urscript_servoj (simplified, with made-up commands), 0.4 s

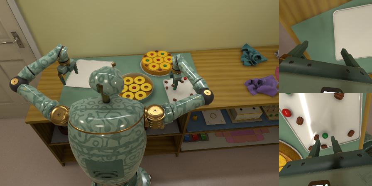R joints 109 70 -81 102 -131 125 73, 519 -401 69, -2 0 -100, -100 -9 2, 36. L joints 137 62 -96 111 -117 129 66, 486 307 167, 0 1 -100, 89 -46 0, 110. Torso joints 149. Base. Camera -464 -189 1078, 67 3 -75, 2 -100 -2
right: servoj([1.9071, 1.2290, -1.4166, 1.7844, -2.2871, 2.1766, 1.2755])
right: rq_move(172)
left: servoj([2.3908, 1.0814, -1.6812, 1.9384, -2.0467, 2.2533, 1.1601])
left: rq_move(0)
set_torso([0.149])
set_base([0.000, 0.000, 0.0000])

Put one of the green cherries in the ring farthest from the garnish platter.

right: servoj([1.8915, 1.2351, -1.4170, 1.7854, -2.2879, 2.1571, 1.2812])
set_base([0.000, 0.000, 0.0004])
